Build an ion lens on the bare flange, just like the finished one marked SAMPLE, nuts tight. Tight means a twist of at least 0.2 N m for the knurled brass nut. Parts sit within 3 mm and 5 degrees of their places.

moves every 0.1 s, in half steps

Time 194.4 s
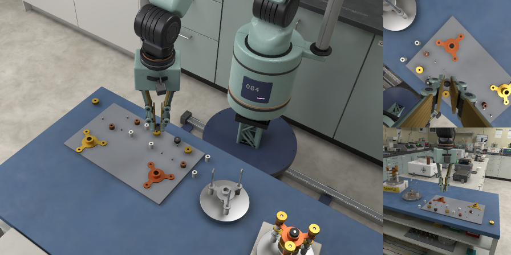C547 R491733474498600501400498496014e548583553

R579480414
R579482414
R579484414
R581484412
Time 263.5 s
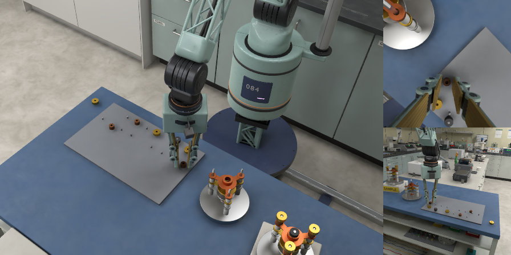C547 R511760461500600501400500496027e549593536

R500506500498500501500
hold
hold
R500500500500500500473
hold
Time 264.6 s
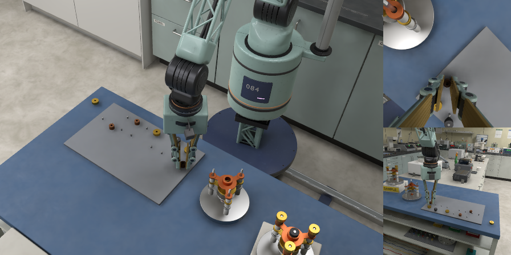C547 R511761461500600500400500496016e549593535

R500480500
R502456499
R510424490
R516408476
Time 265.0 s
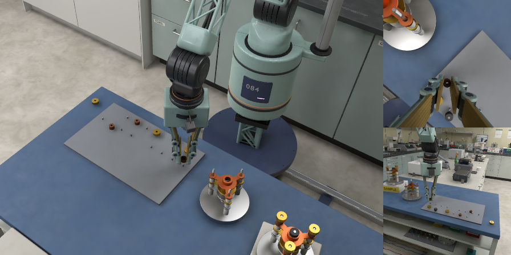C547 R511755461500600499400500496016e552589540

R530400457
R542408442
R554418427
R559430418
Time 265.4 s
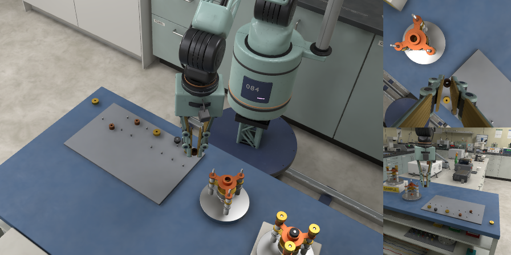C547 R520731449499600500400499496016e560585542

R564446411
R568460407
R570484403
R566510407
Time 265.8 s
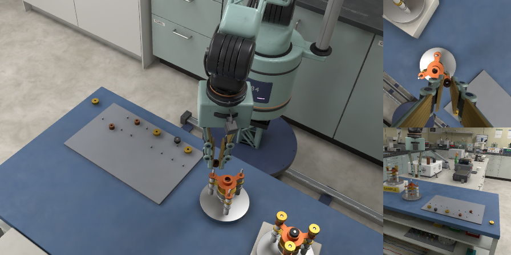C547 R533722432499600501400499496016e566590532

R551528427
R533532455
R516522479
hold
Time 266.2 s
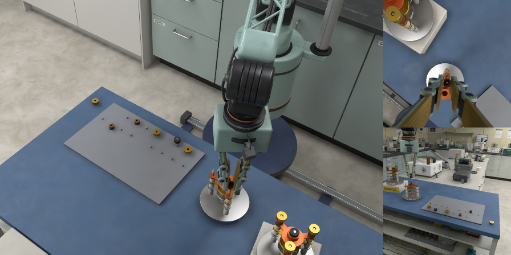C547 R542728418499600501400499496016e569597523

hold
hold
R500506500
R500510500
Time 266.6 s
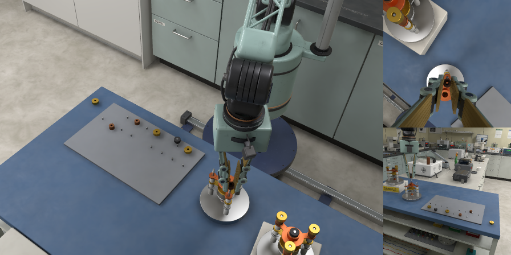C547 R542728418500600500400500496016e569596523

R499512498
R500510500
R500510500
R500512500
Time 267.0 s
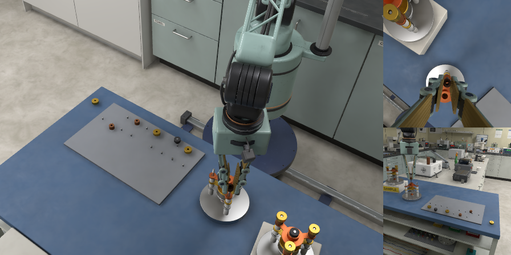C547 R542730418500600500400500496016e569597523

R500510500
hold
hold
hold
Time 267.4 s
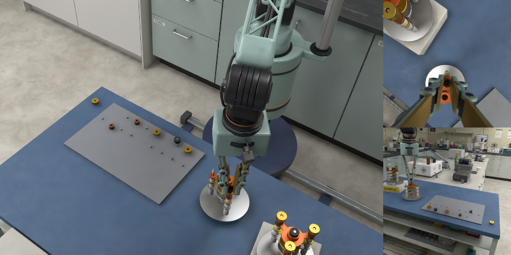C547 R542731418500600500400500496016e569597522

R500516500
R500530500
R500530500
R500516500
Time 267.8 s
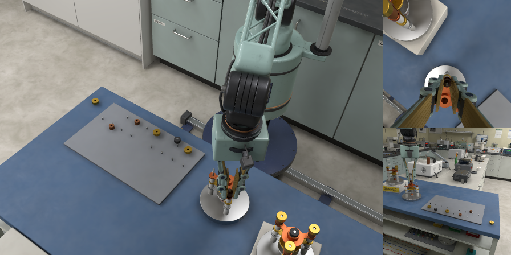C547 R542735418500600500400500496016e568599521

hold
hold
hold
hold
R500500500500500500510
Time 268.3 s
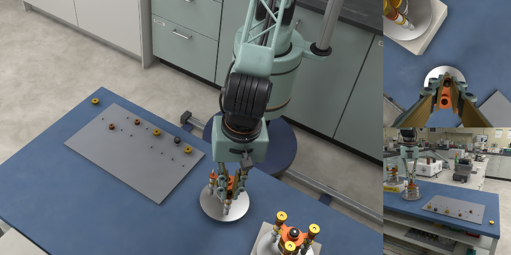C547 R542737418500600500400500496016e568599520

hold
hold
hold
hold
hold
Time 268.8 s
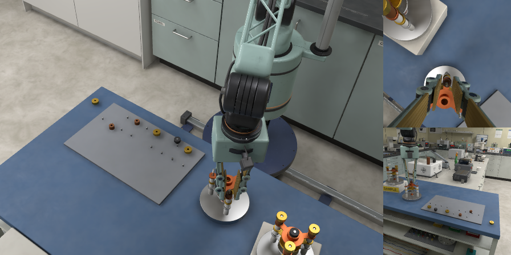C547 R542737418500600500400500496026e568599520

R498464501
R491432508
R461432535500504500500
R429462559500506500500
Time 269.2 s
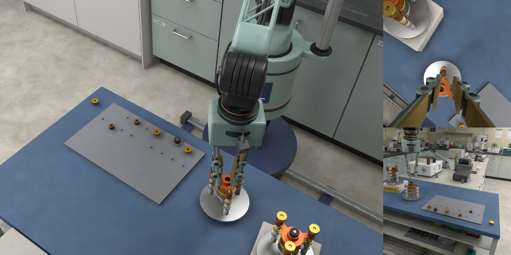C547 R537725423499600500400499498026e568594526

R410486577502506499500
R407500582502506499500
R407514579502508499500
R409518581501508502500
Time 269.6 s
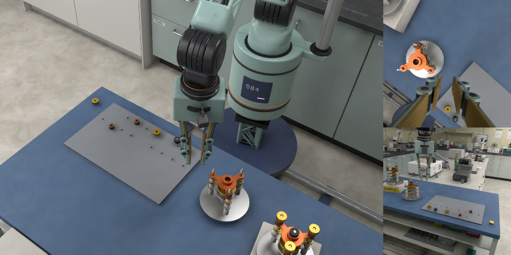C547 R519726438501600499400501502026e559589537

R409522581503508503500
R409526581504508502500
R409528578504508502500
R410528577503508503500
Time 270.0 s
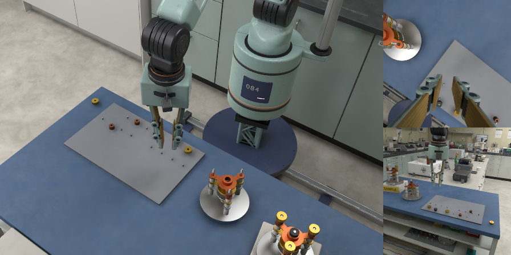C547 R500731456501600499400501508026e549587545

R412530578503508503500
R410532580503508503500
R409534578503508503500
R410534577503508503500
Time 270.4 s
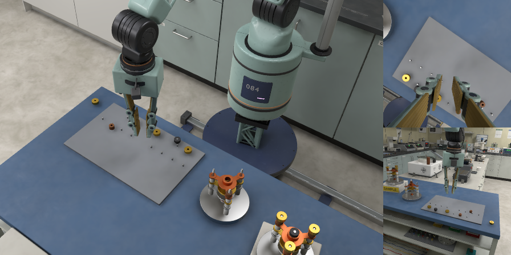C547 R478739475501600499401501515026e538587551

R410536577503508503500
R413540577503506503500
R415542576501506504500
R418542570501506504500
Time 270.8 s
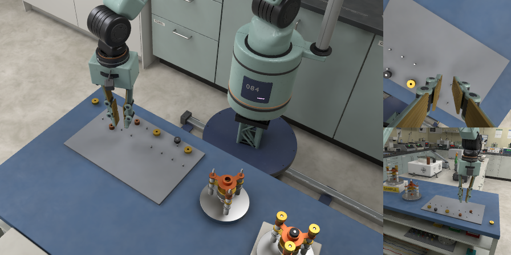C547 R461746489502600499402502519026e526590557

R433534558503506503500
R453526541
R477514519
R491506505
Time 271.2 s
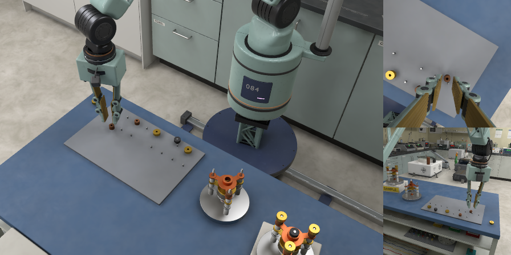C547 R450752499502600499402502522026e518593559

hold
hold
R502514499
R502528499
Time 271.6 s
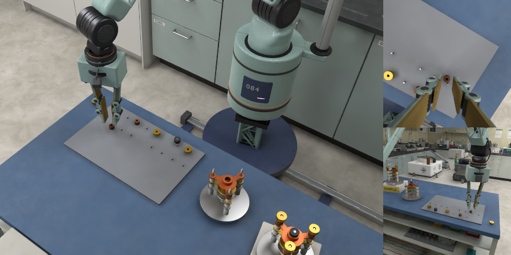C547 R451754499500600500402500522026e518593558

R502538499
R500534500
R500526500
R500516500
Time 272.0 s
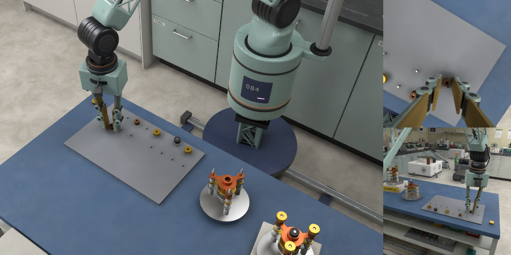C547 R451761499501600501402500522026e516596556

hold
hold
hold
R500500500498500501474
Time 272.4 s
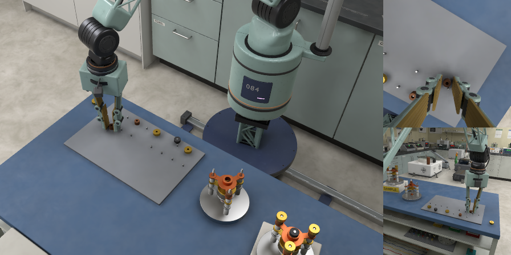C547 R451761499500600500402500522026e516597556

hold
hold
hold
hold
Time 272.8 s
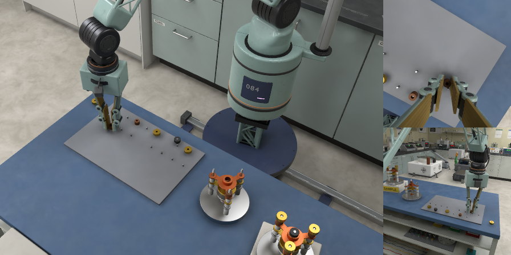C547 R451761499500600500402500522017e516596556

hold
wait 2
R500480500
R505460496
R529442481502502499500
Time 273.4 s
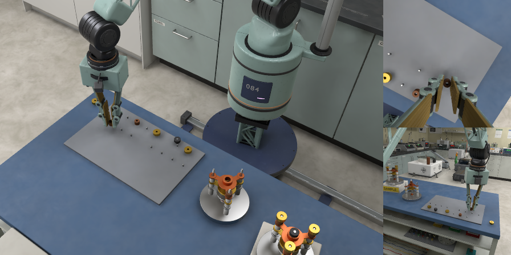C547 R452755498500600499402500522017e518594557

R556440464
R580442449503502500500
R591450443500504500500
R594460438500504497500
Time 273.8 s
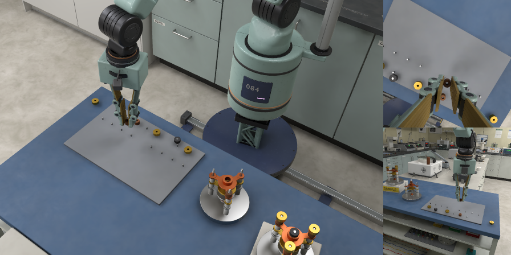C547 R469743487498600500403498525017e531587557

R598462437
R600466436499504496500
R598468437
R600470436499504496500
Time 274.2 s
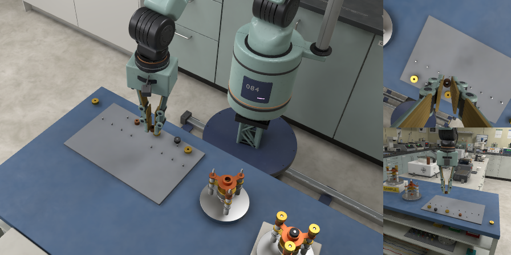C547 R490736473498600501404498527017e544584553

R601472434499504496500
R601474434499504496500
R601476434499504496500
R601478434499504496500
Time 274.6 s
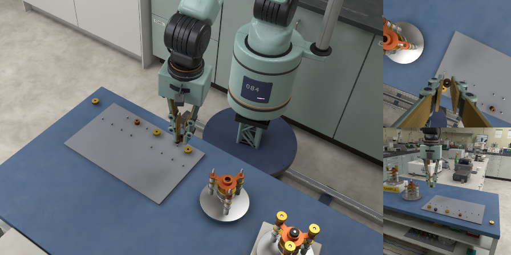C547 R512730459498600501405498530017e556582549

R601482434497504497500
R601484434497504497500
R603486436
R601492434499502496500
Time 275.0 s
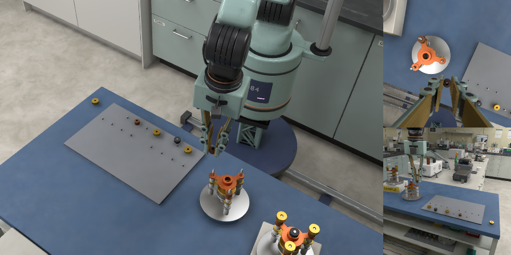C547 R534726445498600501406498533017e566583543

R598500437499504496500
R579510448
R556512464
R527510480
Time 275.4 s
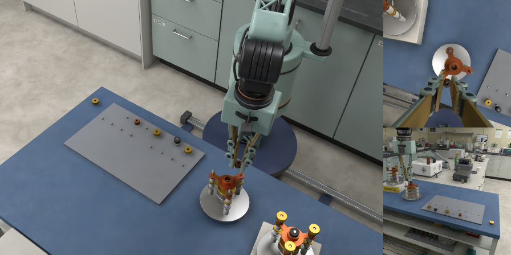C547 R549727435498600501406498534017e573586536

hold
hold
hold
R506502501
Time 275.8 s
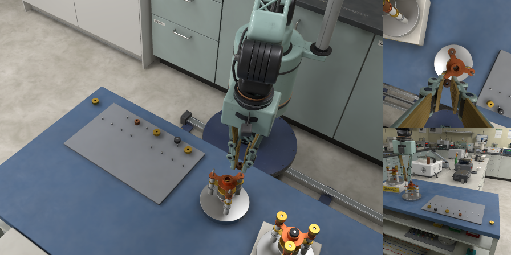C547 R549727435500600500406500534017e573586536

R513504503
R513506503
R507506502
R501506502
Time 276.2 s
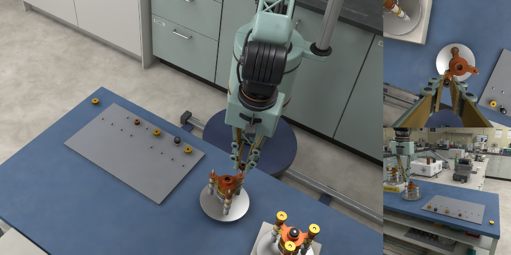C547 R552729436500600500406499534017e574586536

R500508500
R499512498
R500514500
R500510500
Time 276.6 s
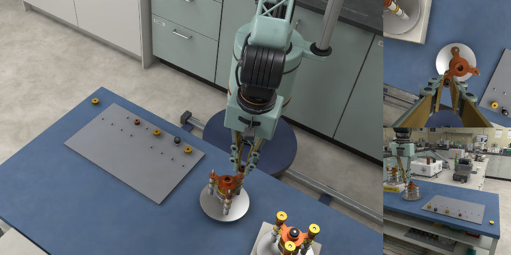C547 R551731436500600501406500534017e574587535

hold
hold
hold
R500516500
R500530500
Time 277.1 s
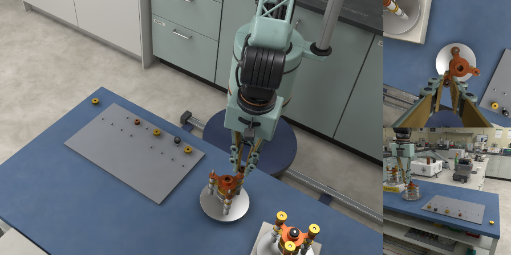C547 R551732435500600500406500534017e574587534

R498528501
R500514500
R500506500
hold
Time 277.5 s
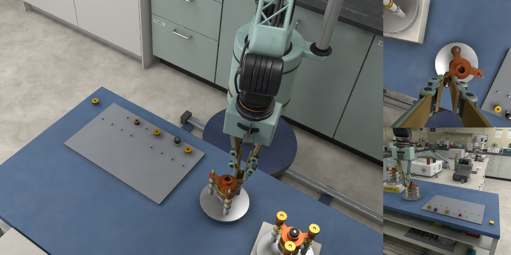C547 R551737435500600500406500534017e573589532

hold
R500500500500500500510
R500500500500500500509
hold
hold
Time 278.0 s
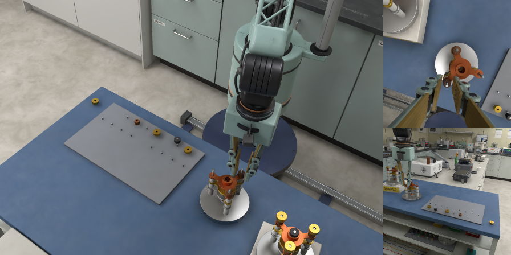C547 R551737435500600500406500534026e573589532

hold
hold
R498464501
R491432508
R463432533
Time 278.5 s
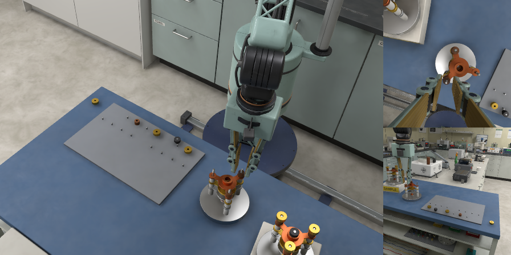C547 R551732436500600500406500534026e574586536

R432462559
R412488575
R410504580
R409520578
